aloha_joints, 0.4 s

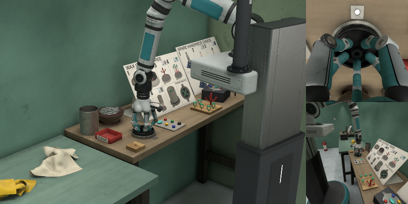R joints -29 60 108 4 13 -22, 451 224 32, -1 1 -100, 67 74 0, 35, tips 0 -26 146, 24 -7 146, 15 21 146, -15 20 146, -24 -8 146. Torso joints 862. Base. Camera -1045 1407 865, 72 -60 -35, -64 -77 1
[-0.512, 1.048, 1.877, 0.063, 0.222, -0.385, 0.22, 0.000, -0.026, 0.146, 0.024, -0.007, 0.146, 0.015, 0.021, 0.146, -0.015, 0.020, 0.146, -0.024, -0.008, 0.146, 0.862, 0.000, 0.000, 0.000]

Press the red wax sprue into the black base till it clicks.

[-0.511, 1.034, 1.888, 0.062, 0.226, -0.385, 0.22, 0.000, -0.025, 0.147, 0.024, -0.008, 0.146, 0.015, 0.021, 0.146, -0.015, 0.021, 0.147, -0.025, -0.009, 0.146, 0.862, 0.000, 0.000, 0.000]
